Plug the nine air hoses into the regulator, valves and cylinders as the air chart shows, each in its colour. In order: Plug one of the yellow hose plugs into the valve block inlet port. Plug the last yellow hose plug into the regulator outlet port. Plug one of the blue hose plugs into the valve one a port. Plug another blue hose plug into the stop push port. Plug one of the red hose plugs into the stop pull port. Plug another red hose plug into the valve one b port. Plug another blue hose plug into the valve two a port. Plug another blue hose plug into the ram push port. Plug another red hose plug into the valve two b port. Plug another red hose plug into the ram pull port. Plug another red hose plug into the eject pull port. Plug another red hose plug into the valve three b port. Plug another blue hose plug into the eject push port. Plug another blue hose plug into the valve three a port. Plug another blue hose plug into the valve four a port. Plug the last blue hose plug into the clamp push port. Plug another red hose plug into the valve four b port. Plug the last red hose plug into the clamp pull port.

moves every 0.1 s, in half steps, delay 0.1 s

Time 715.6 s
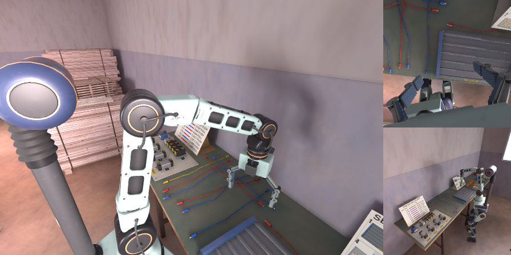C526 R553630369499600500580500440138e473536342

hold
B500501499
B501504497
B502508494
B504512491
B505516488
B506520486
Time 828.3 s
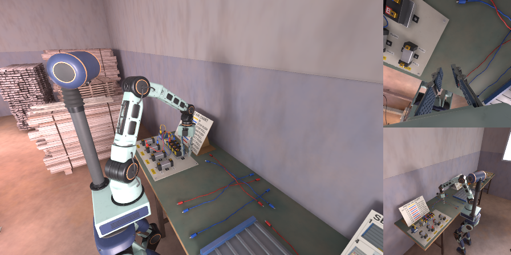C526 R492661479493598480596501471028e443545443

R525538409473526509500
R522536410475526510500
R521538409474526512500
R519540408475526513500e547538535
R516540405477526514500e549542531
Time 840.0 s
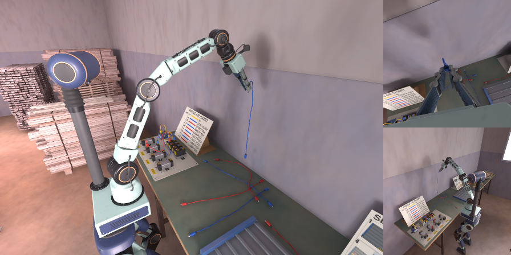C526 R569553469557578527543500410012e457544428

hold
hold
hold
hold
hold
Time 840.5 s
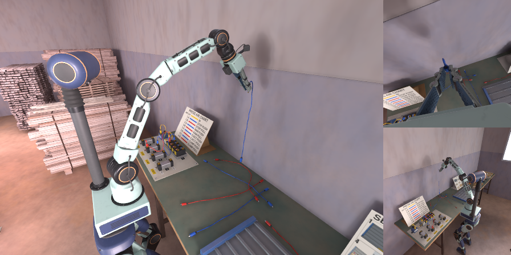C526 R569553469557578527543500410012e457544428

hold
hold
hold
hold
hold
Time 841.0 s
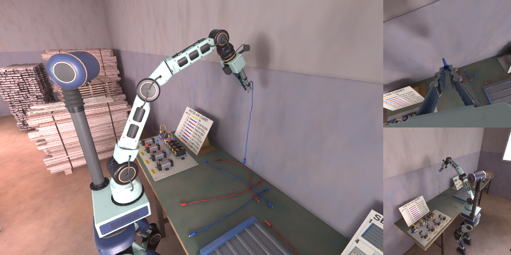C526 R569553469557578527543500410012e457544428

hold
hold
hold
hold
hold
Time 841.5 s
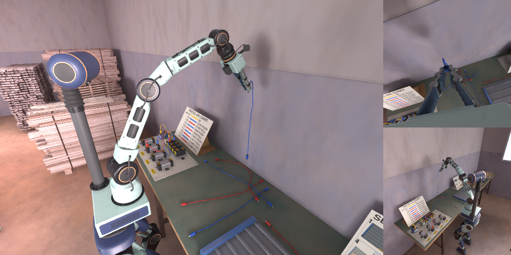C526 R569553469557578527543500410012e457544428

hold
hold
hold
hold
hold
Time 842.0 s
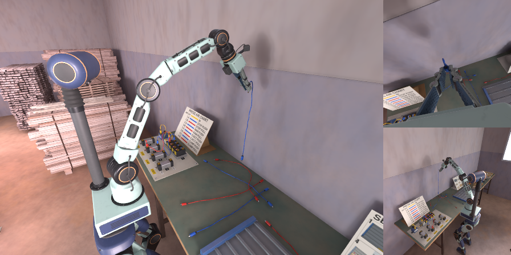C526 R569553469557578527543500410012e457544428

hold
hold
hold
hold
hold
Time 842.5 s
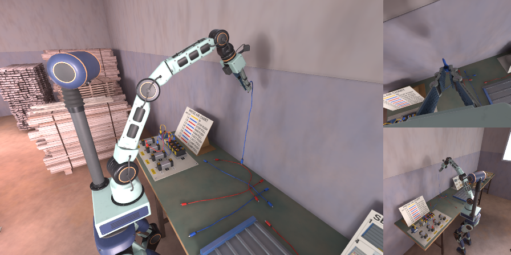C526 R569553469557578527543500410012e457544428

hold
hold
hold
hold
hold
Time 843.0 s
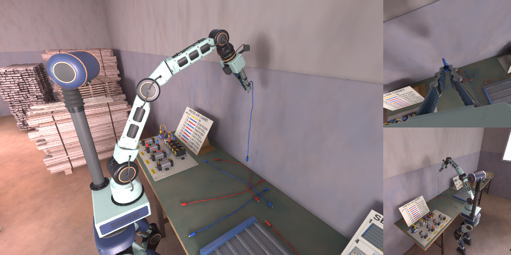C526 R569553469557578527543500410012e457544428

hold
hold
hold
hold
hold
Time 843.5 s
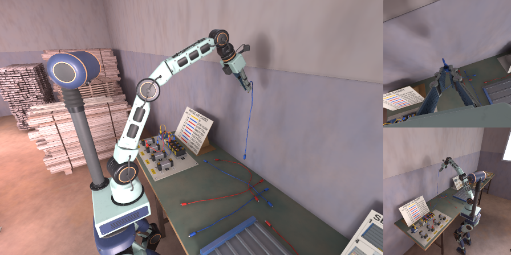C526 R569553469557578527543500410012e457544428

hold
hold
hold
hold
hold
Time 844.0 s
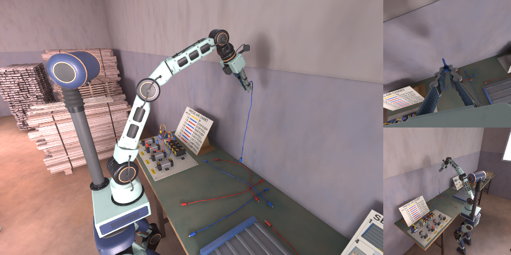C526 R569553469557578527543500410012e457544428

hold
hold
hold
hold
hold
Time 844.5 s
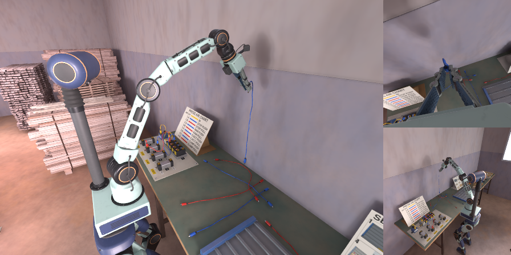C526 R569553469557578527543500410012e457544428

hold
hold
hold
hold
hold
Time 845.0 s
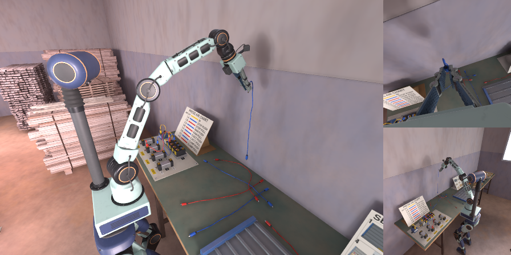C526 R569553469557578527543500410012e457544428

hold
hold
hold
hold
hold
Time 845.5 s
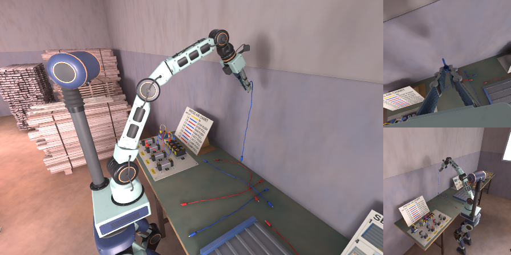C526 R569553469557578527543500410012e457544428

hold
hold
hold
hold
hold
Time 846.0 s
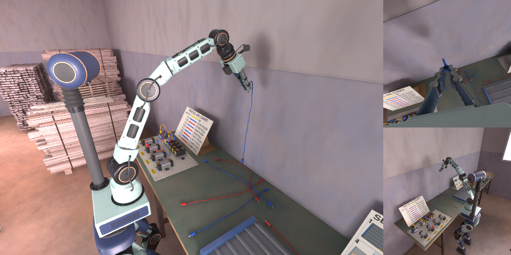C526 R569553469557578527543500410012e457544428

hold
hold
hold
hold
hold
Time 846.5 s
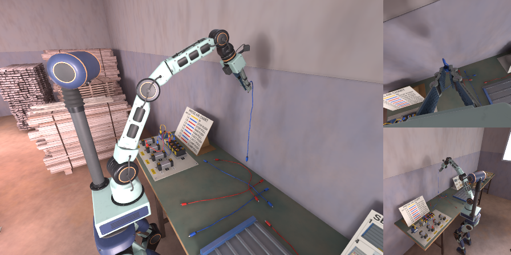C526 R569553469557578527543500410012e457544428

hold
hold
hold
hold
hold
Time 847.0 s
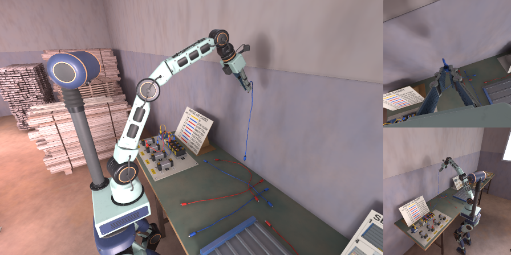C526 R569553469557578527543500410012e457544428

hold
hold
hold
hold
hold
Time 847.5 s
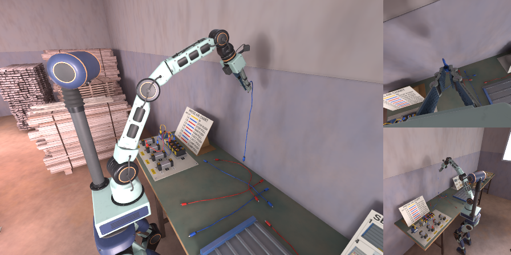C526 R569553469557578527543500410012e457544428

hold
R483514494501494498500e463482491
R463532488500486500500
R443550482497480505500
R435566480490476515500
R434576481486474522500
